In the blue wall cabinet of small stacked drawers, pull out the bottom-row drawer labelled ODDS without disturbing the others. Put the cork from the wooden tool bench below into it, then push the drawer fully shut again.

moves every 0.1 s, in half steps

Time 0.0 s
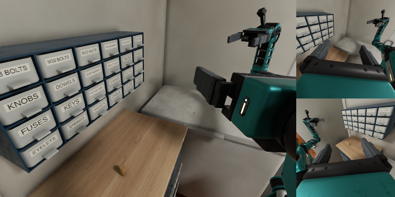C528 R593521411414516452451502587094e649586436 L531521307499511599600507500094e528585229

R500500500500500500460
R487508503500504497460
R467518507501510494460
R444530510501516492500
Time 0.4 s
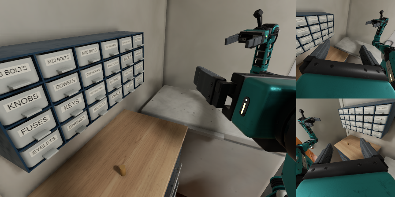C528 R588524412412518456456503590081e650586436 L531521307499511599600507500094e528585229

R422540516501522489467
R410548517501526489500
R409550519501526489500
R407550520501528486500e504482505
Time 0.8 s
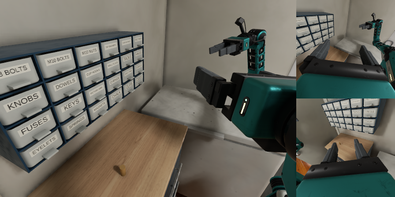C528 R568534416408527473474506596052e652586436 L531521307499511599600507500094e528585229

R407550520501528486500
R409550519500528487500
R410550520500530487500
R410548520501530486500
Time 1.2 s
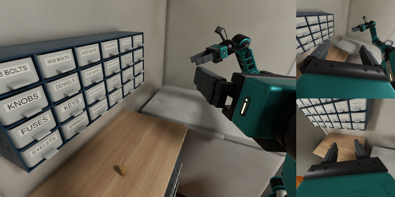C528 R551544420407536491493507600052e647581438 L532521307499511599600507500094e528585229

R409550522501528486500
R409550519503528487500
R409550519501530486500
R410548520501530486500
